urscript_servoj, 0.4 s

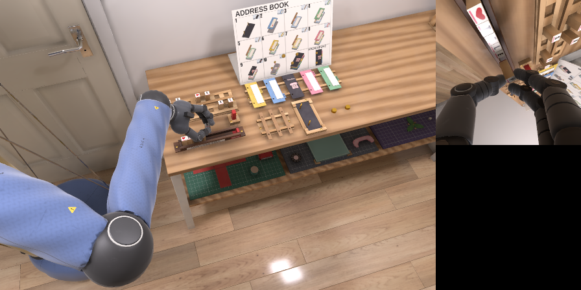R joints 68 34 -104 110 -37 -60 72, 755 -43 106, 64 10 -76, 26 90 35, 6, tips 0 -15 175, 15 18 178, -15 10 176. Torso joints 907. Base. Camera 667 -683 1067, 10 50 -86, 98 -22 -2
servoj([1.1849, 0.5979, -1.8166, 1.9261, -0.6491, -1.0467, 1.2636])
rq_move(244)
set_thumb([0.000, -0.015, 0.175])
set_index([0.015, 0.018, 0.178])
set_middle([-0.015, 0.010, 0.176])
set_torso([0.907])
set_base([0.000, 0.000, 0.0000])

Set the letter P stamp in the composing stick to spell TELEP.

servoj([1.1667, 0.6117, -1.8719, 1.8993, -0.4602, -1.0226, 1.1620])
rq_move(255)
set_thumb([0.000, -0.010, 0.173])
set_index([0.015, 0.011, 0.175])
set_base([0.000, 0.000, 0.0003])
